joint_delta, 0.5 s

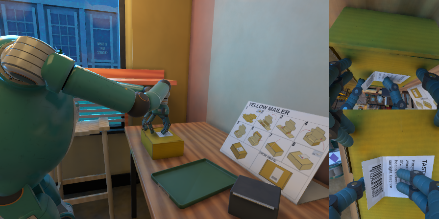R joints 73 15 -39 63 55 -106 58, 523 -32 97, -11 2 -99, 98 -18 -11, 40, tips 0 -30 145, 12 27 146, -12 27 146. L joints 73 39 -61 64 111 -66 -159, 550 46 96, -9 -64 -76, 99 -11 -3, 100, tips 0 59 146, 12 -58 147, -12 -58 147. Torso joints 473. Base. Camera 84 -851 401, 49 85 -20, 87 -50 3

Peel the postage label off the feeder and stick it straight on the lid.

R494500498509499499504511t500492500i500509501m500511501 L498499497499494504501497t500499500i500505501m500500500 T499 B500500500
